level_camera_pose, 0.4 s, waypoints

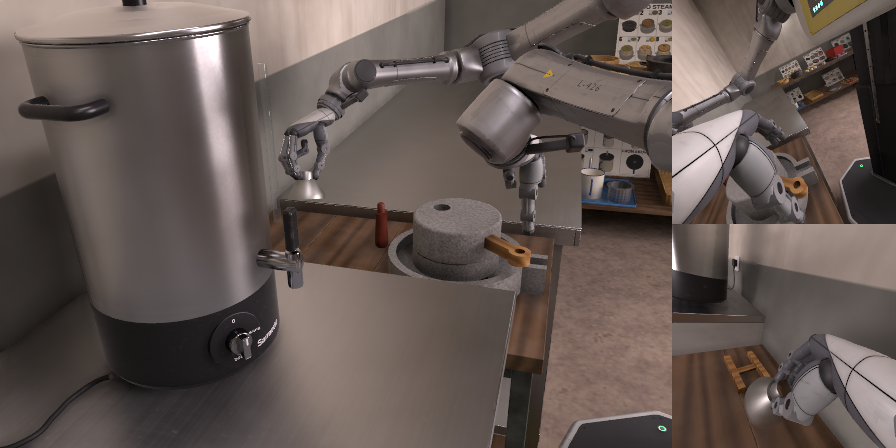R -86 438 1208, -4 92 -39, -93 -18 -33, 22, tips 15 31 134, 26 68 135, 7 70 135, -11 46 60. L 282 364 829, 26 95 18, -28 26 -93, 96, tips 9 5 134, 26 -107 135, 7 -107 135, -11 -44 71. Base. Camera 1366, -2 42 91, 100 5 0
R478609552496592461407482467022t500500500i500500500m500500500r500500500 L571591457526595518472526407096t500500500i500500500m500500500r500500500 B500500500

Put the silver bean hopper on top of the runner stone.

R491601542496576435407473474007t500516496i499491498m500492498r500499501 L564584460533586539493543410096r500500499
